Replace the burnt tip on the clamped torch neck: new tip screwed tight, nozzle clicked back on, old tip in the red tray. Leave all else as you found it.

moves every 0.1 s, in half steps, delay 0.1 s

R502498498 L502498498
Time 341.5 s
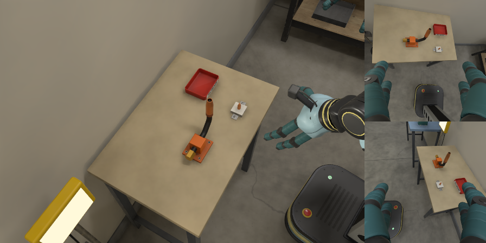C557 R608672455439561450429486569112t519434631i519566631m481566631r481434631e706678496 L544656355470581551558473577112t519566631i519434631m481434631r481566631e603650276

B502503501
B508509504
B516518509
R492502498 L492504498 B523528513
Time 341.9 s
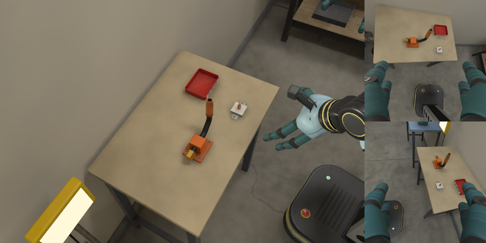C557 R606672454439561449429486569112t519434631i519566631m481566631r481434631e703678496 L543655354469581550558474577112t519566631i519434631m481434631r481566631e601650275

B529536516
B534542518
B538547521
B540550522
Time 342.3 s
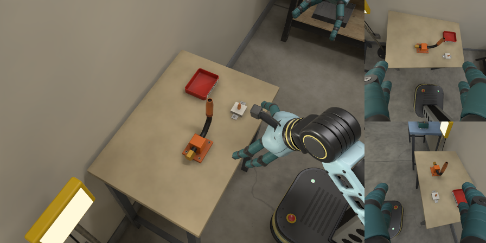C557 R580672447442561446425486565112t519434631i519566631m481566631r481434631e679678494 L522656343467581549554473580112t519566631i519434631m481434631r481566631e587650269

B541550523
B540549522
B538547521
B534542519
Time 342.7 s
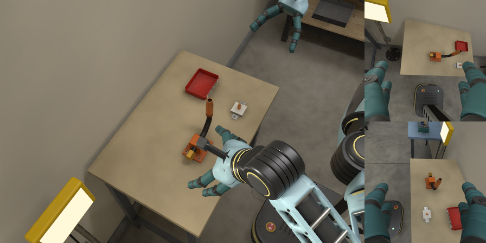C557 R547672435446561442421486560112t519434631i519566631m481566631r481434631e644678489 L496656328464581547548473584112t519566631i519434631m481434631r481566631e567650258

B529535516
B522527512
R511498504 B515518508
B507509504
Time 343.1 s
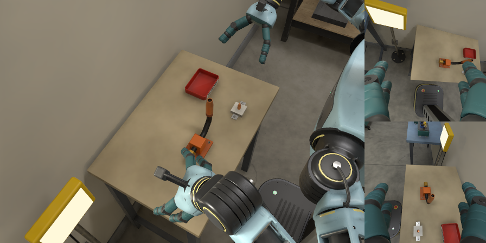C557 R526672426449562440418486556112t519434631i519566631m481566631r481434631e619677484 L480656317462581545544473586112t519566631i519434631m481434631r481566631e554650250

hold
hold
hold
hold
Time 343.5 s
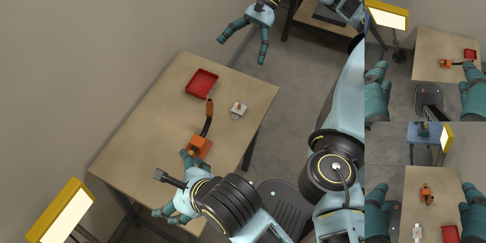C557 R526672426449561440418486556112t519434631i519566631m481566631r481434631e615677483 L480656316462581545544473586112t519566631i519434631m481434631r481566631e552650248

hold
hold
hold
hold
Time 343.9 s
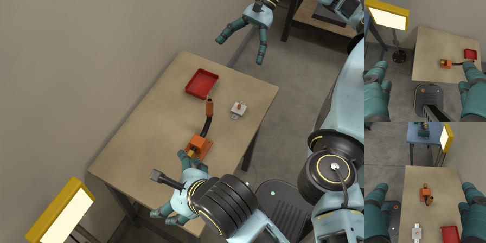C557 R525672425449561440418486556112t519434631i519566631m481566631r481434631e615678483 L479656316462581545544473586112t519566631i519434631m481434631r481566631e551650248

E496501
E480503
E451507
E417513
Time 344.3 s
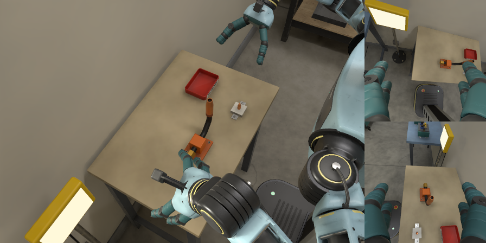C557 R526672426449561440418486556112t519434631i519566631m481566631r481434631e615678483 L480656316462581545544473586112t519566631i519434631m481434631r481566631e551650248

E387517
E365521
E355522
E357522
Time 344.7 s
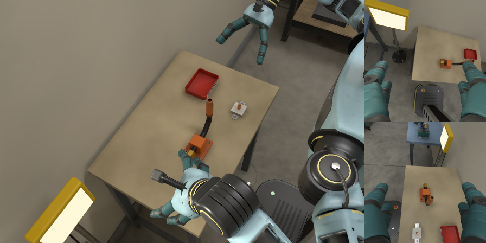C557 R526672426449561440418486556112t519434631i519566631m481566631r481434631e615677483 L480656316462581545544473586112t519566631i519434631m481434631r481566631e551650248

E372520
E398516
E433510
hold
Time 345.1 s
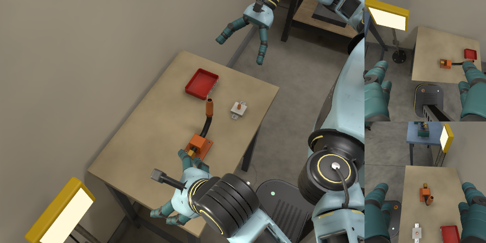C557 R525672426449561440418486556112t519434631i519566631m481566631r481434631e615678483 L480656316462581545544473586112t519566631i519434631m481434631r481566631e551650248

hold
hold
hold
hold
hold
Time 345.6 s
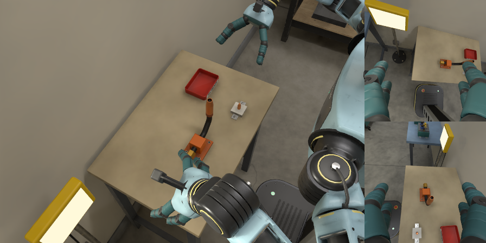C557 R525672426449561440418486556112t519434631i519566631m481566631r481434631e615678483 L480656316462581545544473586112t519566631i519434631m481434631r481566631e551650248

R501500501t500501500i500499500m500499500r500501500 L503500503t500499500i500501500m500501500r500499500
R494506506501506504500t500512500i500488500m500488500r500512500 L500508514497504497500t500488500i500512500m500512500r500488500
R486514511501512510500 L494520531494508494500
R471528519501522518500t500511500i500489500m500489500r500511500 L488538559493518490500t500489500i500511500m500511500r500489500
R458542529504528530500t500510499i500490499m500490499r500510499 L483554586493526490500t500489500i500511500m500511500r500489500
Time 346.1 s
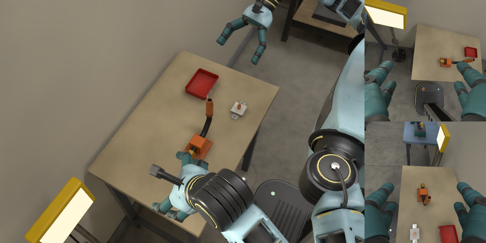C557 R524674427444560443421483559095t519445631i519556632m481556632r481444632e616678483 L479658319465582544546474585096t519555631i519444631m481444631r481556631e549649249

R448560542506532547500t500511500i500489500m500489500r500511500 L483570609494534491500t500489500i500511500m500511500r500489500
R447572549513532565500t500511500i500489500m500489500r500511500 L487582621497538494500t500489500i500511500m500511500r500489500
R464580549523524578500t500512500i500489500m500489500r500511500 L492590624503538500500t500489500i500511500m500511500r500489500
R487576544533512583500t500512500i500489500m500489500r500511500 L499590620508536503500t500490500i500511500m500511500r500489500
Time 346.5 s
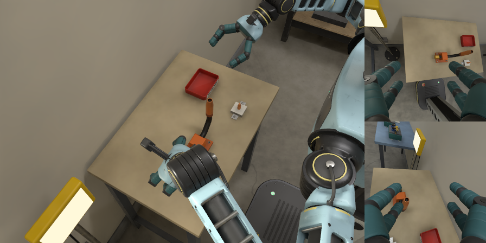C557 R513684434420543457441461571072t519457631i519545631m481545631r481455631e626681481 L476671338479586547561474575072t519543631i519455631m481455631r481545631e532648252

R508558534534504567500t500512500i500489500m500489500r500511500 L503574595510530504500t500496500i500510500m500510500r500490500
R517540526530500549500t500512500i500489500m500489500r500511500 L504554568508520506500t500496500i500504500m500504500r500496500
R514528520525498534500t500511500i500488500m500488500r500512500e510434519 L503540547508514506500t500499500
R512522521524498527500t500505500i500489500m500489500r500511500e495418527 L504534541508512506500t500492499i500509499m500509499r500491499
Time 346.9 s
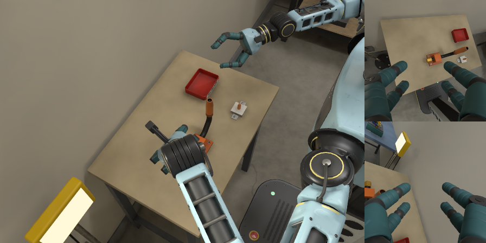C557 R513693440408517464463430561045t519471631i519533631m481533631r481467631e638680478 L476683354485583553572472563056t519536631i519464631m481464631r481536631e521651258

R514520526521500524500t500504500i500494500m500494500r500506500e497438520 L504532538508512506500t500499500i500501500m500501500r500499500
R518518524524496524500i500498499m500498499r500502499 L502536542508512506500t500494499i500510498m500510498r500490498
R528522520538484530500t500506499i500493498m500493498r500507498 L507558562515516510500t500502500i500498500m500498500r500502500
R538522522556470538500t500501500i500498500m500498500r500502500 L511584584521520516500
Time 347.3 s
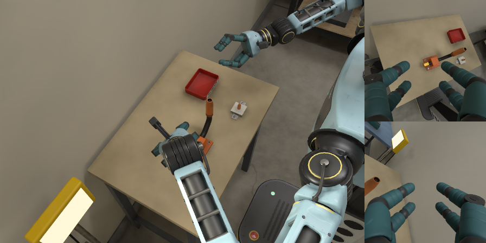C557 R515696444407508465474417550032t519477631i519525631m481525631r481475631e637670482 L476689361487580558578472556046t519531631i519470631m481470631r481530631e517653260

R539524515569454531500 L518602599531524523500
R535526508575444517500 L528610604539526529500
R525526503578444497500 L546610597549528533500t500501500
R516524502578448483500t500499500 L564606586555530533500
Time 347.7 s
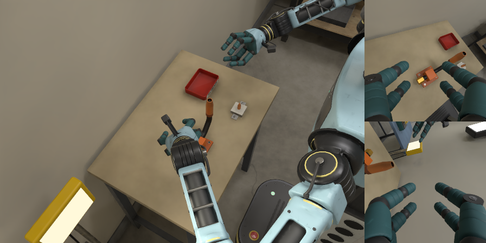C557 R522700446417510445482402508029t519478631i519523631m481523631r481477631e638665482 L479707379487567573588474540051t519533631i519467631m481467631r481533631e510659265

R506520506571464473500 L575588566553526532500
R497516508563478473500 L580570548549524528500
R494512508556486474500 L579558535545522523500
R493508507553490477500 L577554531545516523500
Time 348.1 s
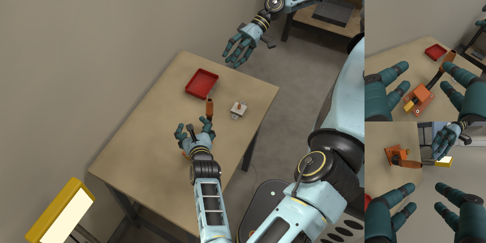C557 R523705447434545439472411465030t519477631i519523631m481523631r481477631e634662484 L490721391490539591597482518052t519534631i519466631m481466631r481534631e508671269

R494508506553494477500 L572556525545504526500e582634510
R496508504554498478500 L566558522545494529500e594630517
R497506503558500477500 L558558525542488529500e581612533
R501506501570502477500 L536548552532490522500e544592557
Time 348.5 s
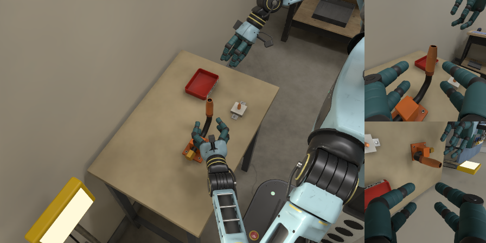C557 R522707448445570455463431438030t519477631i519523631m481523631r481477631e629659486 L502730396490512599599494511052t519534631i519466631m481466631r481534631e519692271

R507506502580504476500 L514536578518492513500e514576578
R513504499580506479500 L498522590e499560582
R516500496572506483500 L491512583e493544573
R517496495557504490500 L492504566e495530558
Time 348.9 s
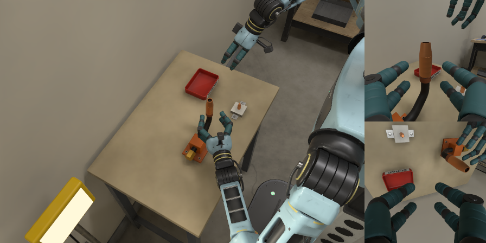C557 R524709449455589491454469417030t519477631i519523631m481523631r481477631e618656487 L505736409484499599599500516052t519534631i519466631m481466631r481534631e525706283

R516494493540504492500 L495502547e494520542
R511498495523502495500 L498498527e497510525
R507498496 L500498511e497504511
Le499500504
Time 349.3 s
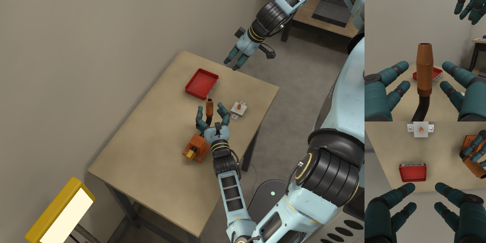C557 R526708449459591512452490413030t519477631i519523631m481523631r481477631e610653487 L504736416485500599599500515052t519534631i519466631m481466631r481534631e524710291

R503500497
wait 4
R503498497 L503498497
R504498496
hold
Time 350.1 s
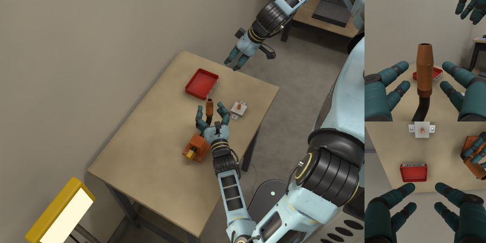C557 R526708449460591513452491413030t519477631i519523631m481523631r481477631e610653487 L504736417485500599599500515052t519534631i519466631m481466631r481534631e524710291

hold
R501500499
hold
Lt500499500i500501500m500501500r500499500
Lt500488500i500512500m500512500r500488500
L500496500
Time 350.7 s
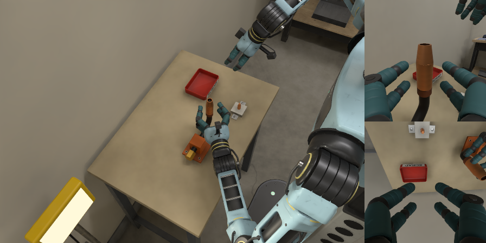C557 R526709449460591513452491413030t519477631i519523631m481523631r481477631e610653487 L504736417485500599599500515051t519534631i519467631m481467631r481533631e524710291

Lt500488500i500512500m500512500r500488500
L500496500t500488500i500513500m500513500r500487500
Lt500495499i500508498m500508498r500492498
Lt500486495i500522491m500522491r500478491
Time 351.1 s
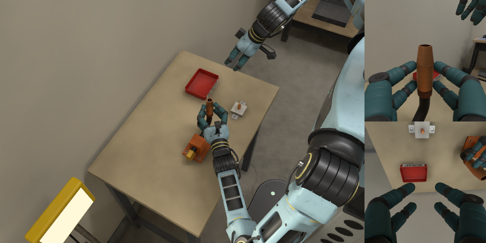C557 R526709449460591513452491413030t519477631i519523631m481523631r481477631e610653487 L504736417485500599599500515025t519520631i519479631m481479631r481521631e524710291

Lt500476488i500536479m500536479r500465479
L501498499t500471484i500542472m500542472r500459472
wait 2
Lt500473485
hold
L501492496
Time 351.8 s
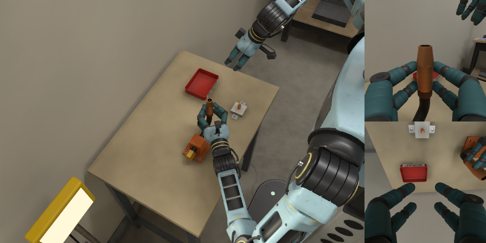C557 R526709449460591513452491413030t519477631i519523631m481523631r481477631e610653487 L504736417484500599599500516019t519517630i519482631m481482631r481518630e524711291

L501484496
L501474496503502500500
L501462496
L501440496
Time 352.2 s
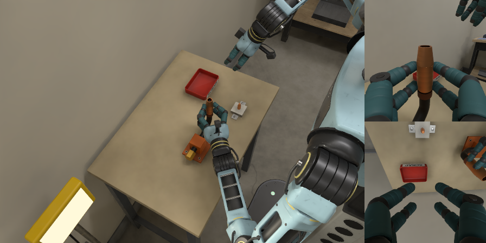C557 R526709449460591513452491413030t519477631i519523631m481523631r481477631e610653487 L504735417485501599599500515019t518517630i519482631m481482631r481517630e524710290

L501420496
L497404494500500500500
L490392490
L468408473
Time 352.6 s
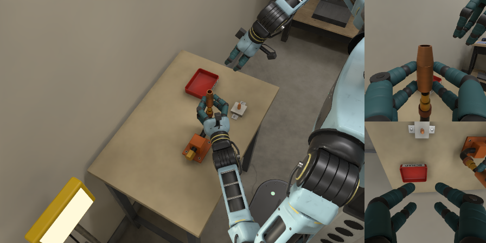C557 R526708448460591513452491413030t519477631i519523631m481523631r481477631e610653487 L503720416485500599599500515019t519517630i519482631m481482631r481517630e525710288

L444442448
R493498490500500497500 L423474429
R479500476497500491500 L411492419
R458504457495500483500 L405500416
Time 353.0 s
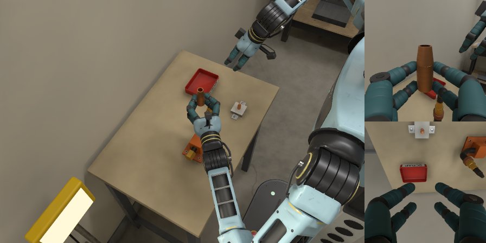C557 R526709448461591513452491413030t519477631i519523631m481523631r481477631e609653487 L494711408485500599599500515019t519517630i519482631m481482631r481517630e519701281

R439506437492500474500 L408502419
R422508419489500466500e354488449 L422502431
R412508409488500462500 L441502448
R411510405488500462500 L464500465
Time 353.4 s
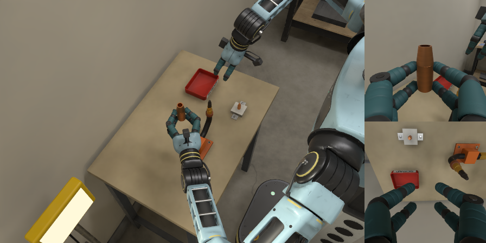C557 R515710437476597508450495413030t519477631i519523631m481523631r481477631e591652482 L478712395485500599599500515019t519517630i519482631m481482631r481517630e509683274

R414514408486498463500
R433524425489498472500
R458532451493500481500
R481530477
